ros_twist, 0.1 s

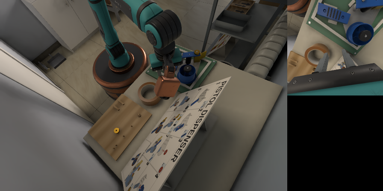R 746 -165 110, 0 1 -100, 67 74 0, 43. Camera 971 -441 605, -43 25 -87, 75 63 -19

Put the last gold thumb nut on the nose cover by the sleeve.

twist: {linear: {x: -0.035, y: -0.238, z: -0.025}, angular: {x: 0.00, y: 0.00, z: 0.45}}
gripper: {position: 0.043}
